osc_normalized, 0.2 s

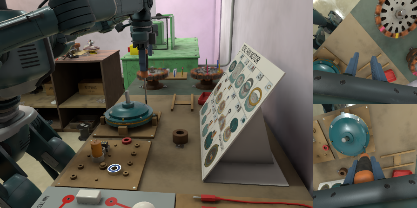R 442 106 192, -2 0 -100, -1 100 0, 29. L 405 343 195, 0 0 -100, 82 57 0, 30. Base. Camera 616 -747 386, -15 92 -36, 99 14 -5

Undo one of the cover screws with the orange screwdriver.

[0.000, 0.004, 0.001, -0.005, -0.005, -0.666, 0.99, 0.000, 0.000, 0.000, 0.000, 0.000, 0.000, 0.46, 0.000, 0.000, 0.000]
